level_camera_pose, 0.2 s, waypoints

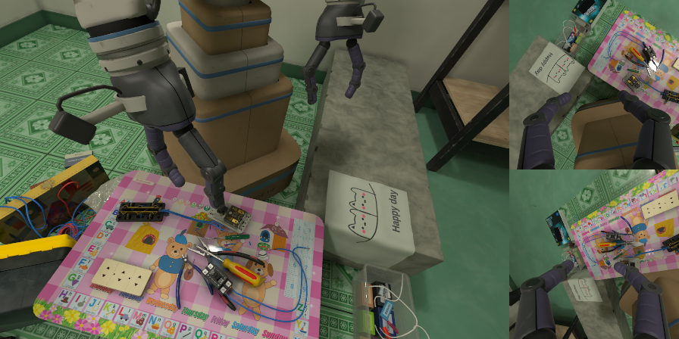R -48 262 176, 29 93 -24, -71 38 59, 62, tips 0 -40 146, 0 39 147. L 183 270 424, 14 93 -33, -93 0 -37, 72, tips 0 45 146, 0 -44 147. Camera 890, 8 78 62, 99 -11 0
R488565294529593476429538559062t500500500i500500500 L546567356514593467407500463072t500500500i500500500

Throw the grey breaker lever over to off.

R488569294529593476429538559062 L546571356514593467407500463072
